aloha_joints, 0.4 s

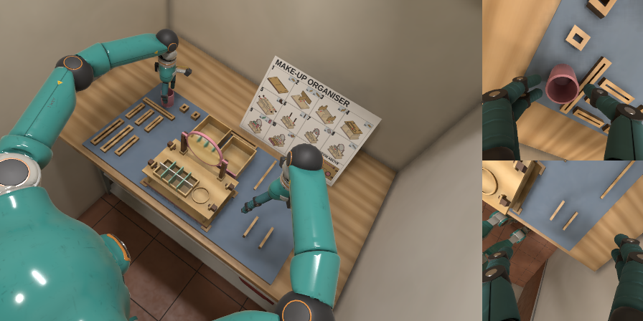R joints 141 59 -105 84 -58 87 -99, 539 -159 245, -1 -2 -100, 83 -56 0, 126, tips 0 -81 142, 12 80 143, -12 79 144. L joints 100 68 -80 49 -80 86 -131, 620 455 73, 0 1 -100, -71 -71 -1, 60, tips 0 39 145, 12 -38 147, -12 -37 147. Torso joints 421. Base. Camera 136 -274 1020, 46 30 -84, 74 -64 17
[1.745, 1.181, -1.401, 0.861, -1.403, 1.492, -2.293, 0.47, 0.000, 0.039, 0.145, 0.012, -0.038, 0.147, -0.012, -0.037, 0.147, 2.461, 1.022, -1.839, 1.458, -1.008, 1.516, -1.721, 1.00, 0.000, -0.081, 0.142, 0.012, 0.080, 0.143, -0.012, 0.079, 0.144, 0.421, 0.000, 0.000, 0.000]

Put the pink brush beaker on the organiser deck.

[1.733, 1.173, -1.401, 0.852, -1.401, 1.483, -2.297, 0.41, 0.000, 0.034, 0.145, 0.012, -0.033, 0.147, -0.012, -0.033, 0.147, 2.461, 1.021, -1.840, 1.457, -1.008, 1.516, -1.722, 1.00, 0.000, -0.081, 0.142, 0.012, 0.080, 0.143, -0.012, 0.080, 0.143, 0.421, 0.000, 0.000, 0.000]
